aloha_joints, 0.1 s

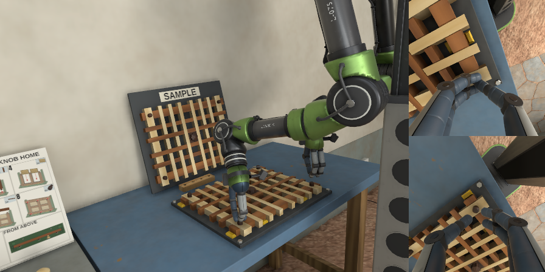R joints -76 -25 108 -37 -99 -68, 188 -59 87, 0 0 -100, -80 61 0, 16, tips 0 -17 146, 12 16 147, -12 16 147. L joints 6 -23 102 -28 -108 -45, 232 287 57, -1 1 -100, -80 60 1, 0, tips 0 5 143, 12 -1 145, -12 0 145. Torso joints 784. Base. Camera -250 863 494, 70 -67 -25, -71 -70 -8
[0.106, -0.410, 1.773, -0.487, -1.882, -0.780, 0.00, 0.000, 0.005, 0.143, 0.012, -0.001, 0.145, -0.012, 0.000, 0.145, -1.322, -0.433, 1.880, -0.645, -1.726, -1.179, 0.13, 0.000, -0.017, 0.146, 0.012, 0.016, 0.147, -0.012, 0.016, 0.147, 0.784, 0.000, 0.000, 0.000]

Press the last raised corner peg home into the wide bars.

[0.104, -0.404, 1.752, -0.477, -1.865, -0.773, 0.00, 0.000, 0.002, 0.143, 0.012, 0.000, 0.145, -0.012, -0.001, 0.146, -1.320, -0.433, 1.884, -0.646, -1.728, -1.183, 0.13, 0.000, -0.017, 0.146, 0.012, 0.016, 0.147, -0.012, 0.017, 0.147, 0.783, 0.000, 0.000, -0.001]
